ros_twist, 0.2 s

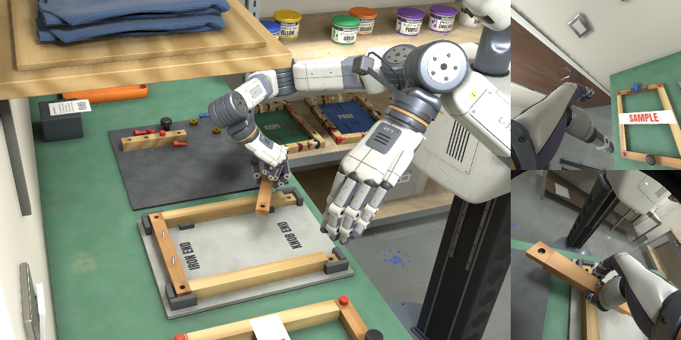R 418 -261 81, 0 -1 -100, -79 61 0, 25, tips 15 24 124, 23 63 125, 6 63 126, -10 42 56, -22 41 51. L 611 254 412, 0 0 -100, -97 -24 0, 96, tips 15 12 123, 21 -106 124, 4 -106 125, -13 -107 122, -28 -104 102. Base. Camera 1096 750 924, -44 -70 -56, -86 50 5

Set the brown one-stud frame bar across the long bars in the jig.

right_twist: {linear: {x: -0.053, y: 0.255, z: 0.002}, angular: {x: 0.01, y: 0.00, z: 0.85}}
right_gripper: {position: 0.010}
right_thumb: {thumb_x: 0.000, thumb_y: 0.000, thumb_z: 0.000}
right_index: {index_x: 0.000, index_y: 0.000, index_z: 0.000}
right_middle: {middle_x: 0.000, middle_y: 0.000, middle_z: 0.000}
right_ring: {ring_x: 0.000, ring_y: 0.000, ring_z: 0.000}
right_little: {little_x: 0.000, little_y: 0.000, little_z: 0.000}
left_twist: {linear: {x: 0.000, y: 0.000, z: 0.000}, angular: {x: 0.00, y: 0.00, z: 0.00}}
left_gripper: {position: 0.096}
left_thumb: {thumb_x: 0.000, thumb_y: 0.000, thumb_z: 0.000}
left_index: {index_x: 0.000, index_y: 0.000, index_z: 0.000}
left_middle: {middle_x: 0.000, middle_y: 0.000, middle_z: 0.000}
left_ring: {ring_x: 0.000, ring_y: 0.000, ring_z: 0.000}
left_little: {little_x: 0.000, little_y: 0.000, little_z: 0.000}
cmd_vel: {linear: {x: 0.000, y: 0.000}, angular: {z: 0.00}}
